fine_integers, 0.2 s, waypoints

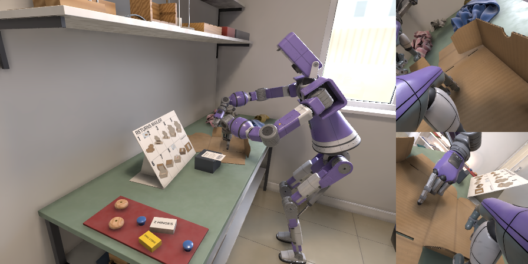R 626 -139 869, 17 16 -97, 16 97 19, 29, tips 16 16 107, 16 78 107, 6 44 74, -10 40 66. L 528 17 813, 1 -1 -100, -9 100 -1, 72, tips 15 13 123, 15 -104 124, 6 -44 75, -10 -40 66. Base. Camera 431 1452 1410, 20 -92 -34, -98 -22 2
62591,-13920,86854,2562,29601,2693,2944,1624,1635,10688,1594,7804,10719,596,4354,7425,-1007,4012,6570,52780,1714,81252,-1426,31282,-164,7209,1481,1307,12255,1538,-10407,12398,613,-4397,7465,-982,-4022,6592,0,0,0

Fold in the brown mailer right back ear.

62541,-11024,86732,2945,29911,1725,2916,1756,1669,10694,1590,7816,10724,597,4353,7375,-1008,3980,6491,52569,1805,79323,-1332,31403,-10,5743,1381,-1093,12755,1686,-9124,12710,615,-4396,7456,-980,-4023,6583,6,-19,2
